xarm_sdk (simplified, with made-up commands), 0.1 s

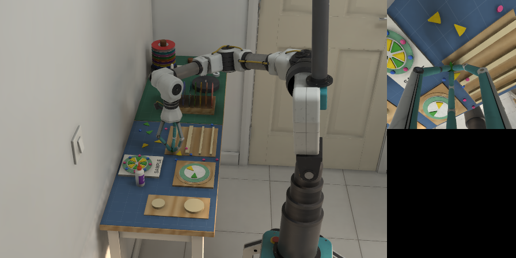R 550 -100 786, 0 0 -100, -87 -50 0, 7, tips 0 -9 199, 8 5 198, -9 5 198. Base. Camera 109 1666 2099, 16 -81 -56, -98 -20 0
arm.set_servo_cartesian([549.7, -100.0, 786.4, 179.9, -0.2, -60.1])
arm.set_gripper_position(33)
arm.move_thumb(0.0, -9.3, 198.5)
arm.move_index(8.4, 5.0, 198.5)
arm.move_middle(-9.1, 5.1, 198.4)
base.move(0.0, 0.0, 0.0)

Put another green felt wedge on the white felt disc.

arm.set_servo_cartesian([547.0, -97.3, 803.1, 180.1, 0.3, -59.6])
arm.set_gripper_position(0)
arm.move_thumb(0.0, -7.6, 197.9)
arm.move_index(6.6, 4.3, 197.4)
arm.move_middle(-6.6, 3.6, 197.5)
